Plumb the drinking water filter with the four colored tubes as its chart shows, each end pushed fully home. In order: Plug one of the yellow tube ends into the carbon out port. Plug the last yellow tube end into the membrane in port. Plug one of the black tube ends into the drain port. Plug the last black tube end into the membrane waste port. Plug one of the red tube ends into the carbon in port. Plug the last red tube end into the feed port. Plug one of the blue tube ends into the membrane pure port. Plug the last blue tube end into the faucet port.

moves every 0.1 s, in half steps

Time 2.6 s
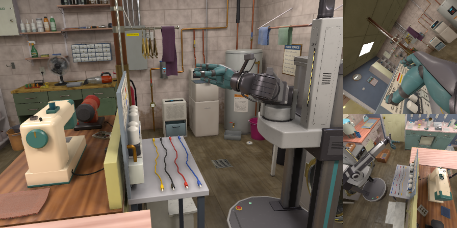C518 R522529468401491510511492599093t515490622i521603619m504605623r487605619l472601598e579547459

R498500503
B499503500
B495509500
B489518500
B484526500
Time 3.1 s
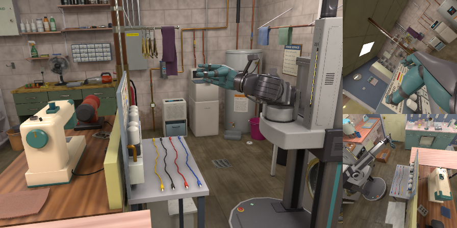C518 R525529464401491510511492599093t515490622i521603619m504605623r487605619l472602598e581547455

B481532500
B479537500
B478538500
B478538500
R497498505 B479535500
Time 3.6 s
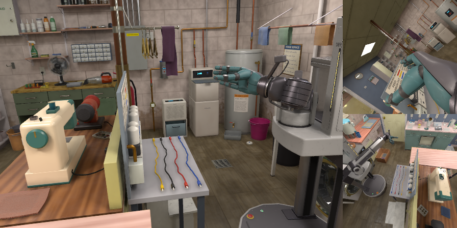C518 R537529444401490510511492599093t515490622i521603619m504605623r487605619l472602598e592547436

B483529501
B487522501
B492514500
hold
hold
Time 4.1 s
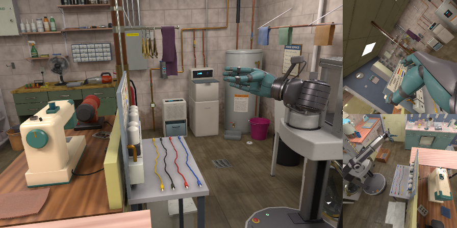C518 R542529436401491510511492599093t515490622i521603619m504605623r487605619l472602598e598547426

hold
hold
R498500499
R498494503
R497480505e501482498
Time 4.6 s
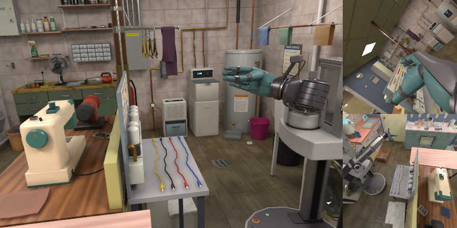C518 R542528436401491510511492599093t515490622i521603619m504605623r487605619l472602598e598546426

R498464503e499464497
R496450502e499452494
R496446502e499448497
R498450503e499452497
R498454503e501456498
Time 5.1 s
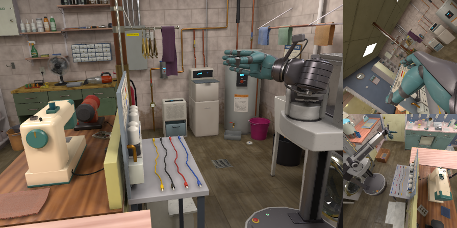C518 R542515436401491510511492599093t515490622i521603619m504605623r487605619l472602598e598534426

R498460503e499460497
R496464502e499464497
R496474502e499474497
hold
hold
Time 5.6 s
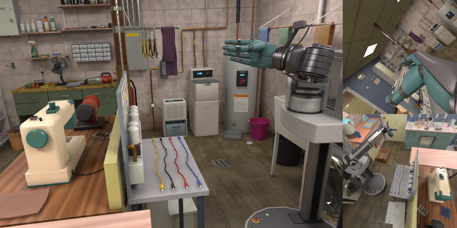C518 R542509436401491510511492599093t515490622i521603619m504605623r487605619l472602598e598526426

R499500502
hold
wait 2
Ri499500500m500491501r500497501
Ri497500500m500472498r500478503l501490505
Ri495500500m501447483r501450493l503466506
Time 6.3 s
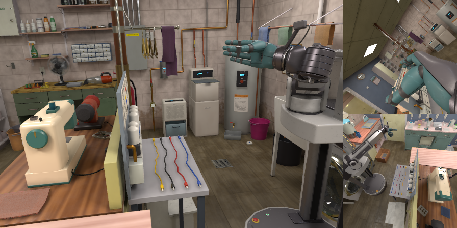C518 R542509436401491510511492599093t515490622i521603619m504600624r487603620l472601599e599526426

Rm502445468r503435467l507442491
Ri497500500m502462468r503453460l508446473
Rr502477467l505467472
Rm501495491r501494485l504487478
Rr501498493
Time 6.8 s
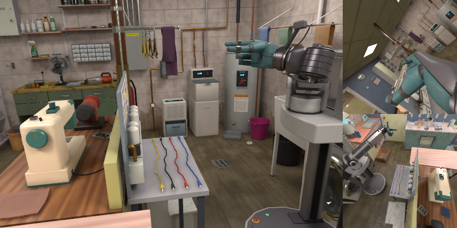C518 R542509436401491510511492599065t515490622i515603619m506537589r491533582l480535579e599526426

R495502504t500503500i500498501l502498494
R490510508504496501500t500506500i500495502l502500497
R485522511508492503500t500509500i500492502
R480536518512486503500t500510500i500491502
R473550522518480505500t500511500i500491502
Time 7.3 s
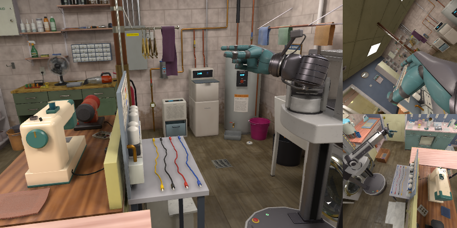C518 R539513438401489504506487599052t515499622i515595621m506537587r491532578l482532571e598533431

R466562528523476506500t500511500
R463568530524474504500t500510500i500495501
R461574532526472501500t500508500i500494501
R460574533527472499500t500506500i500491501
R460574533526472498500t500505500i500489501
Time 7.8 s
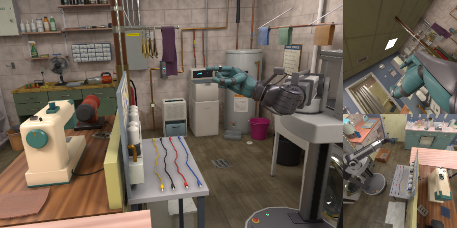C518 R531529443403487480486467593034t515512622i516586623m506537587r491532578l482532570e596554453

R461574532525472495500t500504500i500489500
R461574532524472492500t500504500i500491500
R461576532526472491500t500505500
R460578533525472488500t500506500i500494500
R460576531525472485500t500507500
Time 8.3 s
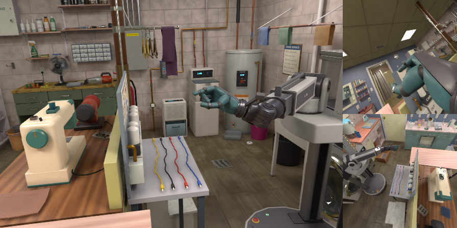C518 R521552451412501452459447574018t515520622i516571623m506537587r491532578l482532570e592569475

R460578531524474482500t500501500i500495500
R460576531522474481500t501507498i501489498m500499498r500499498l501500499
R461576529521474480500t500502500i499500500m500500499r500499500l501500500
R461578529520474477500t500502500i499500500
R463574530519476476500t500507498i500495499m500499498r500499498l501500499
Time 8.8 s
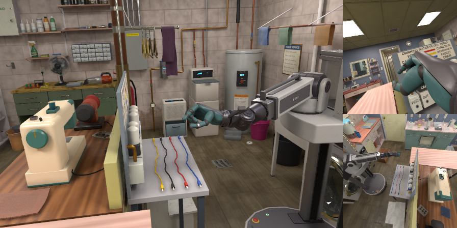C518 R511574457428526435435443549010t516526622i515566623m506536586r492531578l482532570e584577494

R464574528519476476500t500501500i500503500m500500501r499500500l500500501
R465574527517476475500
R466572525516476472500t499497501i499506501r500501501
R466572525516476472500
R466572525515478471500
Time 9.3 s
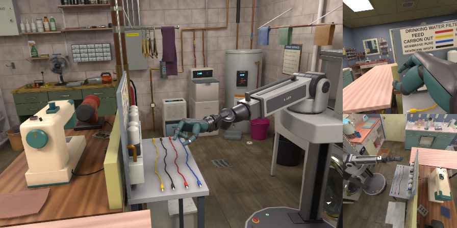C518 R503594463453551428414455524010t515527622i515568623m506536587r491532579l481532571e572581507

R469572525515478471500r500500499
R469572525516478470500
R471568521513480470500
R472566520513480470500
R475562519514480469500
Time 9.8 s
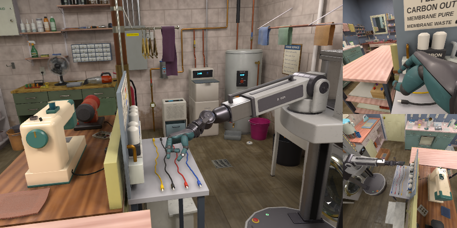C518 R496614468483568429402478502010t515527622i515568623m506536587r491532578l482532571e555585515

R476556518513482470500
R478550514511484473500
R481542514509486477500
R487530508507490483500
R491518506505494489500
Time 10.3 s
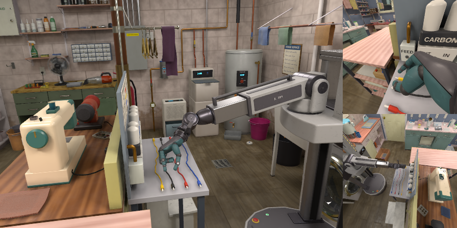C518 R492627472509575434401501487010t515527622i515568623m506536587r491532578l482532571e539588519

hold
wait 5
R498500503
hold
hold
R493508500
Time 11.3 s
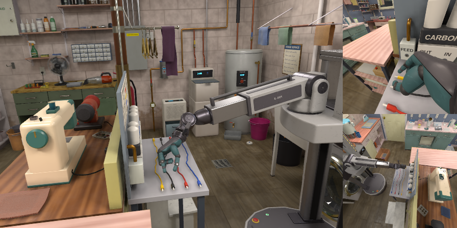C518 R492628472511576435401503486010t515527622i515568623m506536587r491532578l482532571e537588519

R484522499
R471538497
R463550497t500501500i500497500
R466554496
R475550498t501508498i501491498m500499498r500499498l501500498
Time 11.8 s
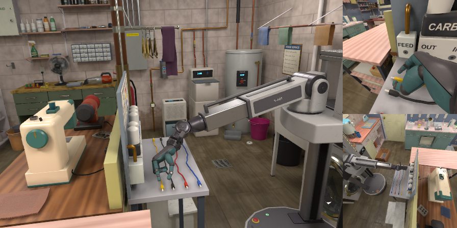C518 R485638471512575435401503486009t515527622i515566623m506536587r491532578l482532571e530597517

R486540500t500502500i500499500m499500500r500499500l501500500
R496528502t500504499i500496499m500500499r500500499l501500500
R501516503t501511496i502488497m500499497r500499497l501500498
R501506503t500500501i500503501m500500501r500501500l500501501
Rt500496501i499508501r500500501
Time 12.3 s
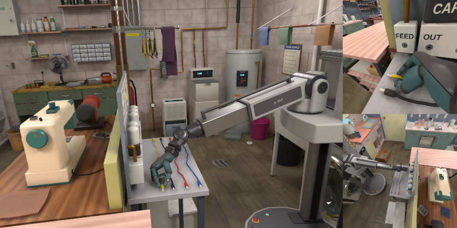C518 R483645471511575435401503486000t516534620i516559622m506535585r492531577l482532569e528603517

Rt501508498i501496499m500500499r500500499l501500500
Rt503525490i504476492m500498496r500499496l501499496
Rt504531485i506468487l502499496
R499500502500498500500t502522490i503477491m500498496r500499496l502499496
Rt503523489i503475489m501498496r500499496l502500496
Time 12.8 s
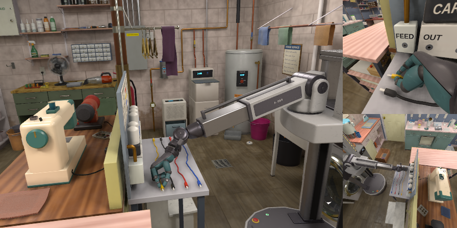C518 R483645471512575435401503486000t515539620i516558621m506534582r492531574l483531566e528603517

Rt504526487i505472488m501499496r500499496l501499496
R499502502t505527486m500499496r500499496l501499496
Rt505528486i506471487m500499496r500499496l500499496
Rt505528485m500499496r500499496
Rm500499496r500499496
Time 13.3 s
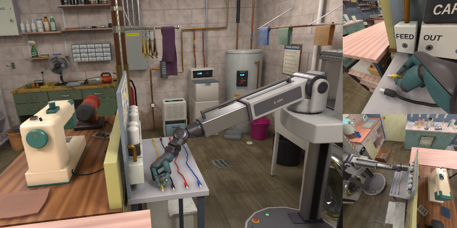C518 R483644471512575435401503486000t515539620i516558621m507532577r492529569l483530559e528602517

R500502500m500499496r500500496l501501498
R501502488
R504502473m500500497r500500497l500501499
R507502454
R508502442t505528485m500501498r500500497
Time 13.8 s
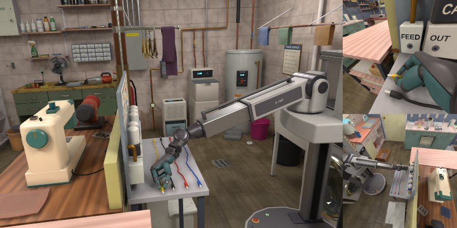C518 R484644467512576436401503486000t515539620i516558621m507532572r492529565l483531557e529602513

R506502448
R505502465t504522489i504478491
R504504481t501508497i501492498r500500501
Rt500499500i500501500m500499501
R500502500
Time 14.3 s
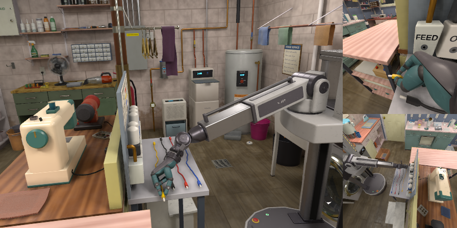C518 R485645457512576436401503486000t515538621i516560622m507532571r492529565l483531557e530603505

Rt500499500
Ri500499500
Rt500497500i500502501
Rt500493500i499505501m500501503r500500503l500500504
Rt500492501i499505501m500502506r499501507
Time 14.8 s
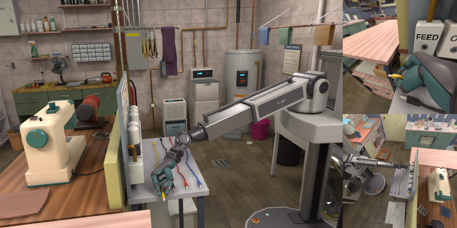C518 R485645457512576436401503486000t515534621i516563622m507532572r492529566l483531558e530603505

Rt500496501m500501506r499501505l500500509
Ri500501500m500503510l500500504
R499498502501500498500t500502501i500498500m499503510r500502507l499502509
R495500504501496491500t500505500i501496499
R494502505503492485500t500505500i500498500
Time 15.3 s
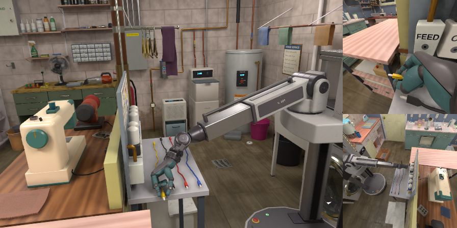C518 R485645457514576436401506484003t515532622i516564622m506535586r492531577l482532569e528602505

R494502505503494488500t500505500i500499500m500501501
R498500503501498496500t500504500i500501500
Rt499499500i500498500
Ri500501500
Rt500504498i500498500m500500499r500500499l501500500
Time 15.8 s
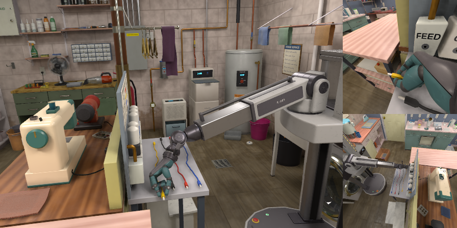C518 R485645458520575437402511482001t515534622i516563622m506536587r492531578l482533570e525601506

Rt501509497i501494499m500498496r500499496l501499497
Rl502499496
Rt501508498i501494499m501498496r500499496
Ri501494499m501498496r500499496l501499496
Rm500499496r500499496l501499496
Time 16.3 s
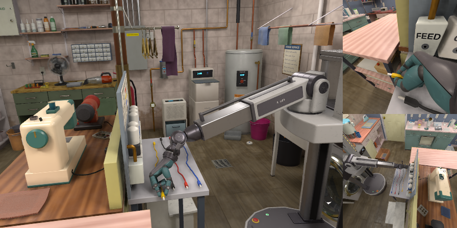C518 R485645458520575437402511482000t515537621i516562622m506534582r492530574l483532566e525601506

Rt501508497i501493498m500499496r500499496l501499496
Rt501509497m500499496r500499496l501500496
Rt501510497i501492498m500499496r500499496l501500497
R499496502m500499496r500499496l501500497
R499486502m500499496r500499496
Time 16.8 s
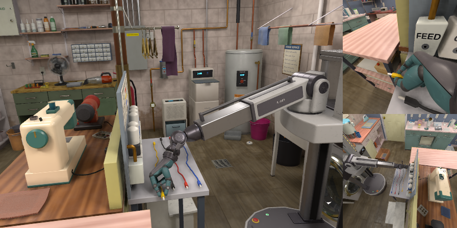C518 R485645458520575437402511482000t515538622i516562622m507532575r492529568l484530559e525601506

R497476508t501507498i500493499m500500497
R493470532r500501498l500501500
R489470555
R491472566500510500500t502508497
R495476564502520501500
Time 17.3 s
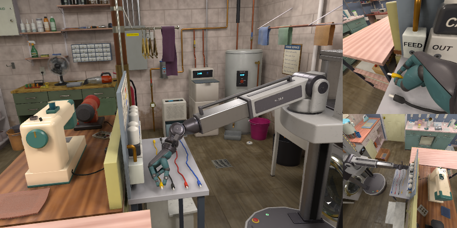C518 R483638467518575437402511485000t515537622i516562622m507532572r492529566l483531558e525595514

R503478546502530501500t502510497r499500498
R506480526502534501500t502510496i501492498
R509480516503536502500t502512496i502490498m500500499r500500497l501500500
R510480514504538501500t501510496i501492498m500500498
R513482513503538502500t502511496i502490498
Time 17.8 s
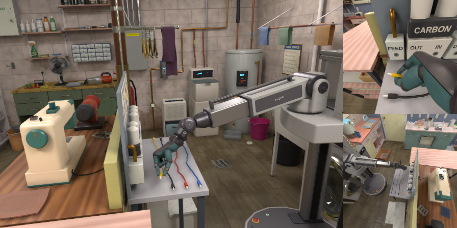C518 R484632475498577436402510516000t515538622i516562622m507532571r492529565l483531557e537590514

R510484514503536502500t502513495i501488497
R508484513503538502500t503515494i502487497
R507484512503538502500t503517493i502486496l500499500
R505486513502538501500i502485496
R503488514502538501500
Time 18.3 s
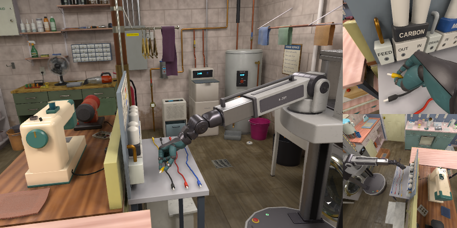C518 R486628478475578442412507548000t514538622i516561622m507532570r492529564l483530557e547586506

R499490512503538502500t504517493l501501500
R498492511503538502500
R495494511503538502500
R492498512503538502500
R490500510503538502500t505517493i502489497m500500499
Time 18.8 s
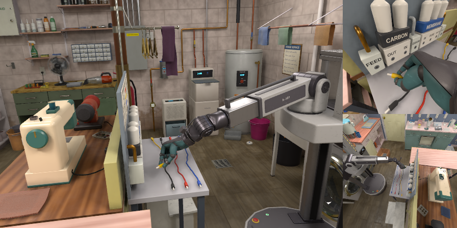C518 R485626481456578456434504575000t514537622i516560622m507532570r492529564l483531556e550585496

R489500509502538501500t505518492i502487496
R489502509502538501500t505519492
R489502509503538502500t504518492
R487502508503538502500
R486502507504536501500
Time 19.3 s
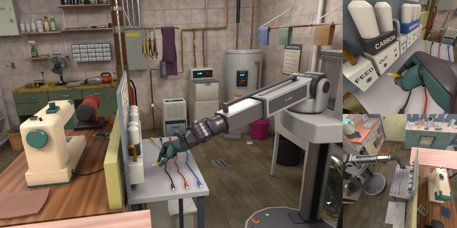C518 R482626484442578476463502593000t514538622i516561622m507532570r492529564l483531556e545586485

R482504509503532499500t505515494i502488497
R476504510502528501500t504510496i501493498
R472504510502520501500t504508497i501495499m500500501l500500501
R471504507502514501500m500500502l500500502
R481504506r499500500
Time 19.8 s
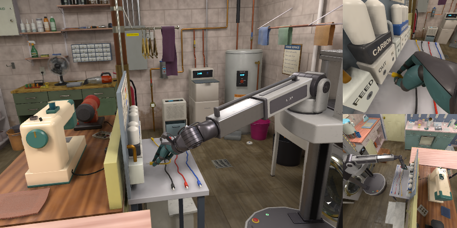C518 R475627486438578491485500599000t516538622i516563622m507532571r492529564l483531557e535588478

Ri500492498m500500502l501500502
hold
hold
R498502499501502496500
R497504498500504493500
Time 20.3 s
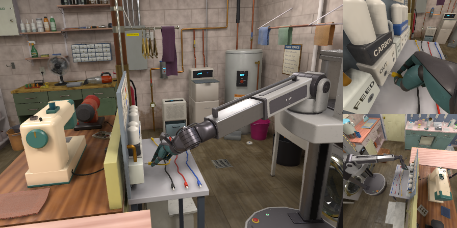C518 R475628487438578491486499599000t516538622i516562622m507532572r492529565l483531558e534588477

R495504497500506493500
R494502498500506493500
R491502499t501507498i501493499l501500502
R488500499
R487496501
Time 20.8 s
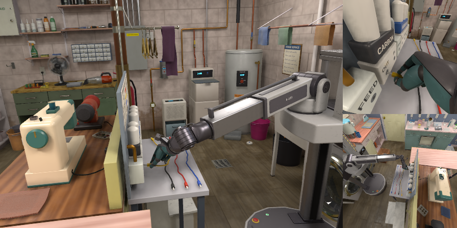C518 R473629486442581494490500599000t516538622i516563622m507532572r492529565l483531558e530588475

R487494501
R488494499
R491496499t503509496l501500501
R493498500t503511496i501491498m500500499l501500500
Rt503512495i501489497m500500498r500500498
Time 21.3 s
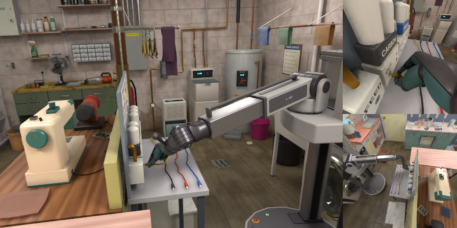C518 R471628486442581494490500599000t515538622i516562622m507532572r492529565l483531558e528587475

Rt503514495i502488497l501500499
Rt503515493i502486496
Rt504520491i503481494l501500500
Rt505528485i505471489
R497498501
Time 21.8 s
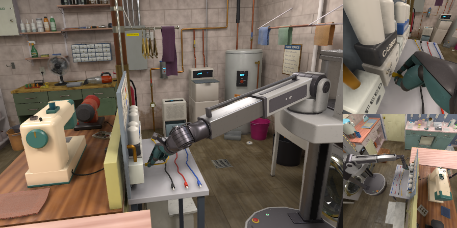C518 R471628485442581494490500599000t515540621i516562622m507533571r492529564l483531557e527587475

R493500500t506530483i506469487
R488500497
R486502493m500500499
R484502492
R482504490
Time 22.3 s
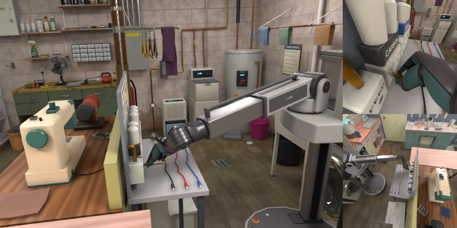C518 R469628485442581494490500600000t514541621i516563622m507533570r492529564l483531557e526587474

R480504491
R484504492t508526485
R483504493t507526485
hold
R485504497
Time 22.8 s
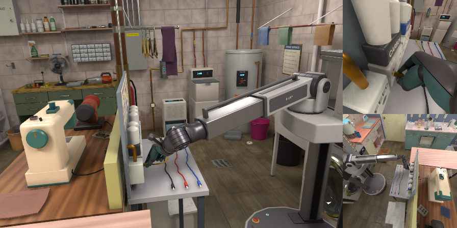C518 R468628484442581495491500600000t511544619i515565623m507533570r492529564l483531557e524587473

R493502500
R501500503
R504500505
R507498505
R507498505t506523488i506470489r500500498
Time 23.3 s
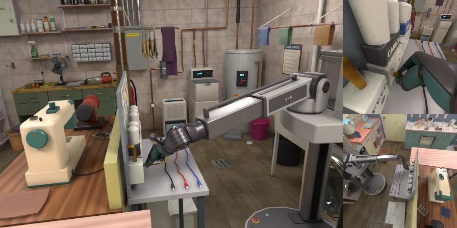C518 R468628484442581494490500599000t513543620i516564622m507533570r492529564l483531557e525587474

Rt504520490i504475492
Rt504523488i505472490
Rt505527485i506469488
Rt505528484i506467487r499500499
Rt504522489i505475492
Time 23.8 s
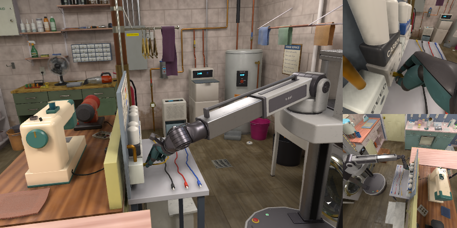C518 R469628485441581494489500599000t513542621i516563622m507533570r492529564l483531557e526587474

R501498503t501508497i501491498r500500499l501500500
R499498502t500501500i500501500r501500500l501500500
Rt501500500l500500501
Rt501500500l500500501
Rt501500499i500499500r499500500
R499500502t500498499i499502500
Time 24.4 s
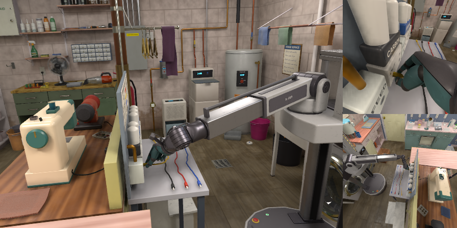C518 R469628485442581494490500599000t513539621i516566623m507533570r493529564l483531557e525587474

Rt501491499i500506500m500500503r499500503l500500502
Rt502484500i500510500m500499507r499501506l500499505
Rt502487501i500507500m500502508l500501507
Ri500502500m500501506l500501505
Rm499504507r499502505l500502508
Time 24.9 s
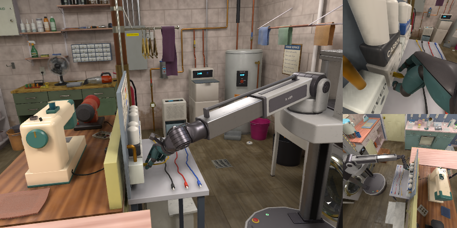C518 R468628485442581494490500599014t515525621i515574623m507533578r492530571l482531563e525587474

Rt500499501i500497500m499503508r499502505
Rm499502507r500501503l500501506
Rr500500502l500501502
Rr500500501l500501502
R501498503t500502500i499501500r500500502
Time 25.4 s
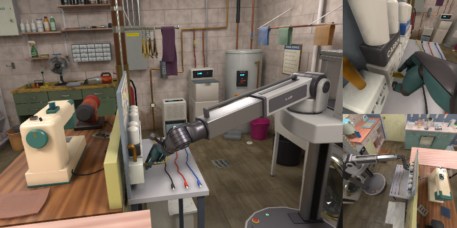C518 R468628485442581494490500599015t515524622i515572623m506536586r491532577l481532570e525587474

R506488502t500503500i499498500r500500501
R512474503l501500501
R519456511503498499500i500497500
R524448521507494497500t501504499i501498500l501500500
R518462537516486491500t501510497i501492499m501499498r500499497l501500498
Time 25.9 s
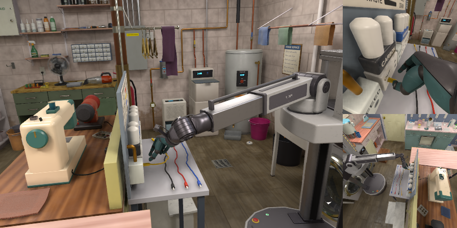C518 R473618488443582495486496599009t515528622i515569623m506536586r491531578l482532570e530580476

R508484549521480487500t500499500i500499500m500501501r500500499l500500501
R503494553525478485500t500502500i500498500m500501500l501500500
R502496554526478486500t499495501i499503500m500501502r500500501l500500501
R501498556526476486500t500497501m500500501
R502498554526476486500i500502500
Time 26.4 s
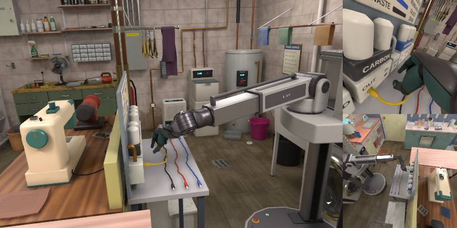C518 R475617502455589504464477591009t515528622i515567622m506536587r491531578l481532570e533578487

R502498554525478485500
R502498554525478485500
R502498554526478486500
R502498554526478486500
R500500553526476486500
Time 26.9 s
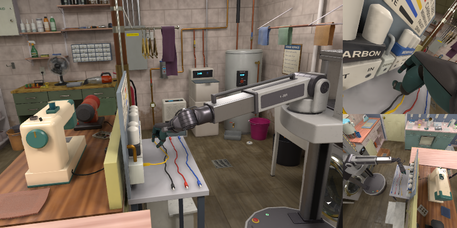C518 R476617517465592518443464574010t515527622i515568623m506536587r491531578l481532570e535579499

R501500556525476485500
R501502556523478487500
R497502558526478486500
R495504557526478486500
R494506559525478485500
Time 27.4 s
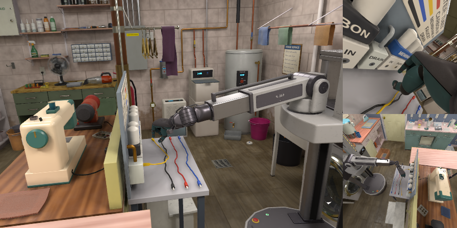C518 R476617532472590533424458550010t515527622i515568623m506536587r491531578l481532570e537581512

R494508559525476485500
R493510560525476488500
R490512561525478488500
R489512563525478485500
R488512564525478485500
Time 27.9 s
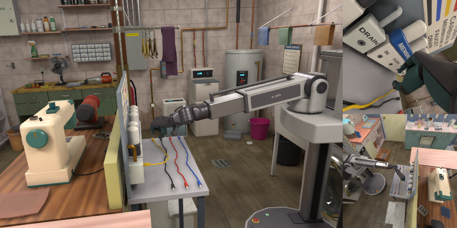C518 R474620549475584548411461522010t515527622i515568623m506536587r491531578l481532570e537584526

R488514564526476486500
R486516563526476486500
R486516563525478485500
R485516565525478485500
R485516565523478487500
